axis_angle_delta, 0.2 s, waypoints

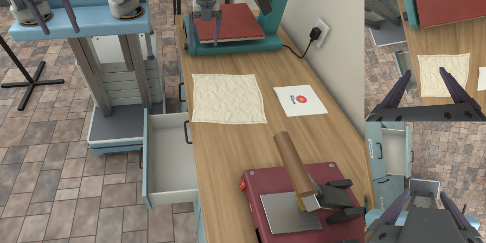R 530 9 1119, 0 0 -100, 0 -100 0, 80. L 500 461 1022, -1 0 -100, 8 100 0, 76. Camera 1198 329 1465, -61 4 -79, 9 100 -2

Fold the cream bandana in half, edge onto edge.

right position: 0.0 0.0 0.0
left position: 5.5 2.6 -4.0; rotation: 0.12 -0.41 -0.91 1.7
